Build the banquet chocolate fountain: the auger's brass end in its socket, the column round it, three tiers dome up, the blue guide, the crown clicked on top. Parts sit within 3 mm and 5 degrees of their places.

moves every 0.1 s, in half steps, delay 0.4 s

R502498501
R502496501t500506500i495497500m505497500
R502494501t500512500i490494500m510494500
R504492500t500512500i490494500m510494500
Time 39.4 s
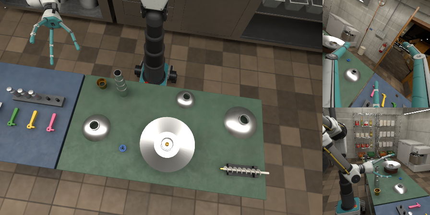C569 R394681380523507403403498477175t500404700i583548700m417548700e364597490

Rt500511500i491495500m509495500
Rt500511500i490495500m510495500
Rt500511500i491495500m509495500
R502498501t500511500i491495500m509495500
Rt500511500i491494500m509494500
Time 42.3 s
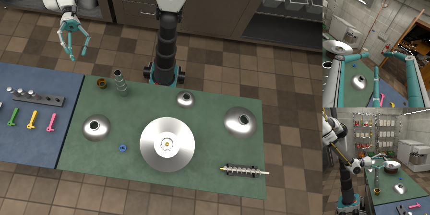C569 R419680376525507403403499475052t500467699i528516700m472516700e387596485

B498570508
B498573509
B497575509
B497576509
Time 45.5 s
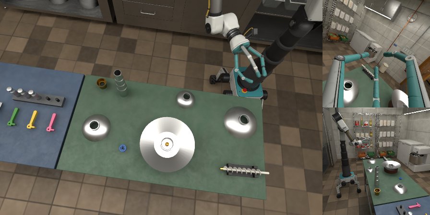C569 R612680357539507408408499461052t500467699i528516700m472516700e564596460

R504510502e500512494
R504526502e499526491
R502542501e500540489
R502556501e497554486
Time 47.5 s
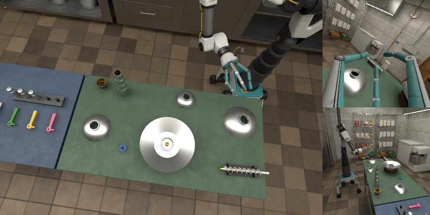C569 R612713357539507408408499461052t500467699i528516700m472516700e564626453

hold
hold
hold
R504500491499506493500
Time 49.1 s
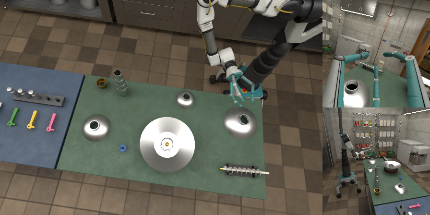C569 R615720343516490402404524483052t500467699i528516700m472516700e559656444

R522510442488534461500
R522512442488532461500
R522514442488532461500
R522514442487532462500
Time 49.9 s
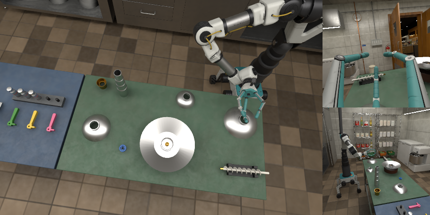C569 R618723325476480405420560507052t500467699i528516700m472516700e565697425

R520516441487532462500e587582440
R520516441488532461500e600592457
R520518441488532461500e612600470
R519518443488532461500e621598478
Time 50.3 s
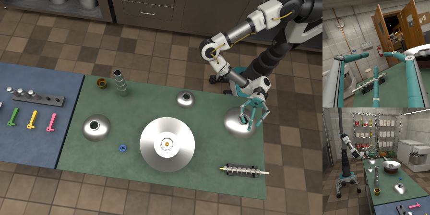C569 R620726315456481412437576516052t500467699i528516700m472516700e577715414

R517520442488532461500e632592478
R517520442488532461500e641582478
R516520444488532461500e645568473
R516522444487532462500e642550465
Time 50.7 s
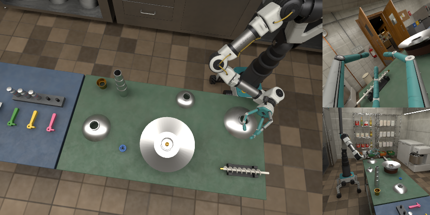C569 R621729306437487423457588519052t500467699i528516700m472516700e592729405

R515524443487532462500e642534459
R515524443487532462500e631514450
R515524443488530461500
R514522445488530461500
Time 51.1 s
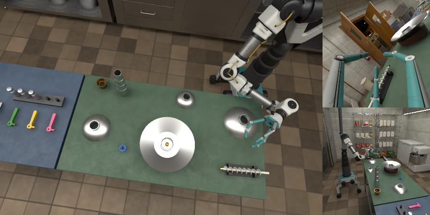C569 R623733296421499438484597518052t500467699i528516700m472516700e615743401

R514524445488530461500
R512524444488532461500
R513524443488532461500
R512526444488532461500
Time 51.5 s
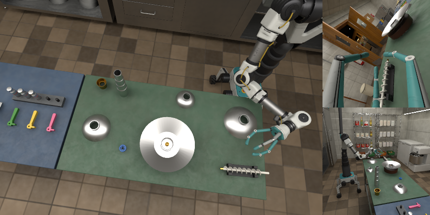C569 R625738288413513453508599512052t500467699i528516700m472516700e636747393

R512526444486530460500
R511528446486530460500
R510526448486530460500
R509524452488528465500
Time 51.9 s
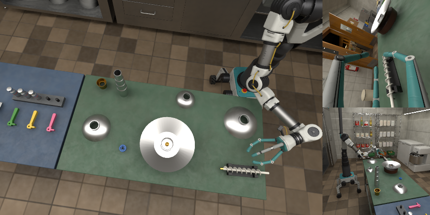C569 R626744280410529467530595502052t500467699i528516700m472516700e651741382

R508522458489524468500
R506520464492520473500
R506516470493518475500
R506510481494512482500
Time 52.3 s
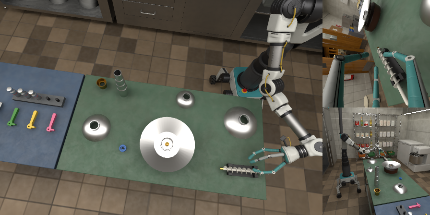C569 R628749273413544478547588491052t500467699i528516700m472516700e663730371

hold
hold
hold
hold
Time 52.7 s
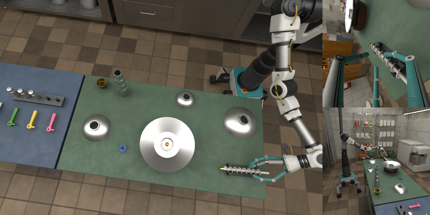C569 R629755266420559488560577478052t500467699i528516700m472516700e669718363

hold
hold
R498494504
hold
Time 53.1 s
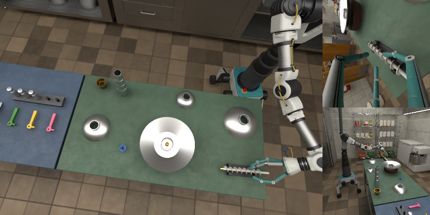C569 R630756264422562490563574475052t500467699i528516700m472516700e669715361

hold
R500496504
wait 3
R498512504
R494526504
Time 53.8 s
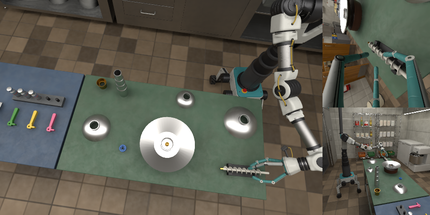C569 R629756264422562490563574475052t500467699i528516700m472516700e669715361

R490544504
R486552503
R486554503
R488546504t500502500i497499500m503499500
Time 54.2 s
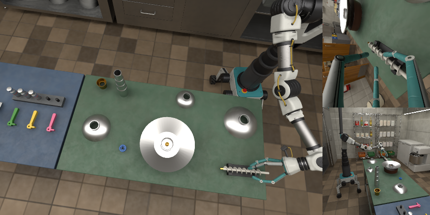C569 R629756264422562489563574475052t500467699i528516700m472516700e669715361

R492528503500500500500t500505500i495497500m505498500
Rm505497500
Rt500504500i495497500m504497500
Rt500504500i495497500m504497500
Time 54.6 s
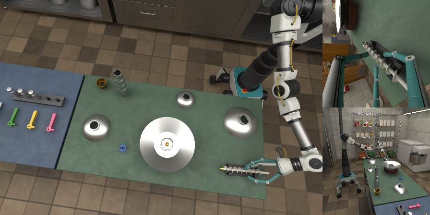C569 R627765264422562490562574475052t500467699i528516700m472516700e669716361

Rt500504500i495497500m505497500
Rt500499500i495497500m505498500
Rt500499500i495497500m505498500
Rt500507498i492496497m508496497
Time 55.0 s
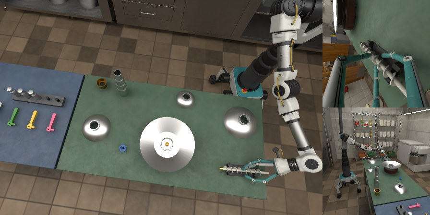C569 R626768264422562490562574475039t500473699i522512700m478513700e669716361

Rt500520495i478488491m522487491
Rt500530489i464480482m536480482
R503494503t500531489i461478480m539478480
Rt500528490
R503496503i461477479
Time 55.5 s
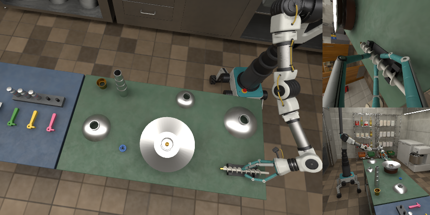C569 R626768264422562490562574475032t500474699i518510700m482510700e669716361

hold
Rm539478480
hold
hold
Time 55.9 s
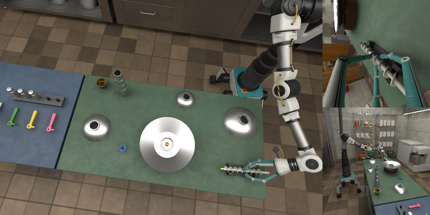C569 R626767265422562490562574475028t500479697i517510699m483510699e669715361

R501486503
R501472503
R501446503m540479480
R498422504
R491392505497504497500t500525492i460479480m540481480
R479372509494508493500
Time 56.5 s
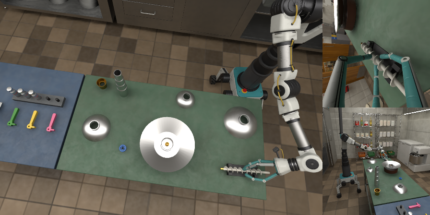C569 R626767265422562490562574475028t500479697i517510699m483510699e669716361

R457364515488514487500
R434370523485520479500t500522492i460481480m540482479
R415382528481526473500
R405392530478530469500
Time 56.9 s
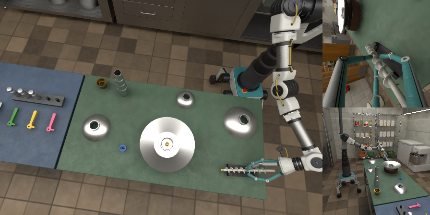C569 R626759265422562490563574475025t500482697i517509699m484509699e667716361

R400402533476532469500
R399412535476532469500t500522493m541483480
R395416535476532469500
R395424535476532469500i460482481
